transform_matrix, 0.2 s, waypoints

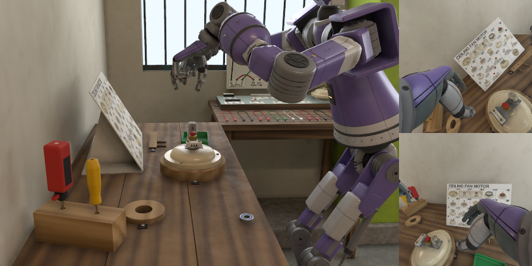R 491 -132 265, 4 59 -81, 100 -4 1, 45, tips 15 16 124, 24 76 126, 6 76 125, -10 41 66. L 525 117 289, 3 0 -100, -98 19 -3, 30, tips 15 -15 124, 16 -76 125, 6 -43 74, -10 -40 66. Base. Camera 575 1310 509, -7 -95 -29, -100 7 1
right matrix: 0.028 0.999 0.036 0.491 0.806 -0.044 0.590 -0.132 0.591 0.013 -0.807 0.265; gripper: 0.045; thumb: 0.015 0.016 0.124; index: 0.024 0.076 0.126; middle: 0.006 0.076 0.125; ring: -0.010 0.041 0.066
left matrix: -0.187 -0.982 0.029 0.525 -0.982 0.187 -0.003 0.117 -0.003 -0.029 -1.000 0.289; gripper: 0.030; thumb: 0.015 -0.015 0.124; index: 0.016 -0.076 0.125; middle: 0.006 -0.043 0.074; ring: -0.010 -0.040 0.066
base: 0.000 0.000 0.000

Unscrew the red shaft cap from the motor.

right matrix: 0.036 0.998 0.055 0.493 0.699 -0.064 0.712 -0.111 0.714 0.012 -0.700 0.233; gripper: 0.036; thumb: 0.015 0.020 0.124; index: 0.024 0.073 0.125; middle: 0.006 0.074 0.125; ring: -0.010 0.041 0.065
left matrix: -0.238 -0.971 0.036 0.517 -0.971 0.238 -0.010 0.094 0.001 -0.037 -0.999 0.253; gripper: 0.024; thumb: 0.015 -0.019 0.124; index: 0.015 -0.073 0.125; middle: 0.006 -0.043 0.075
